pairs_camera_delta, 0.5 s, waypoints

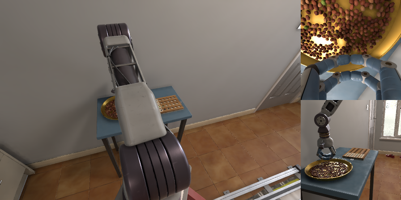R -175 -18 1025, 17 65 74, -56 -55 61, 0, tips 18 -7 131, 18 6 131, -18 6 131, -18 -6 131. Head -69 42. Camera 706, 0 -75 -66

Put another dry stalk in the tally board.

position x=+191 y=+1 z=-12 rotation rx=-0.3 ry=+7.3 rz=+7.1 thumb thumb_x=+0 thumb_y=+4 thumb_z=-2 index index_x=+0 index_y=-6 index_z=-3 middle middle_x=+0 middle_y=-7 middle_z=-3 ring ring_x=+0 ring_y=+7 ring_z=-3
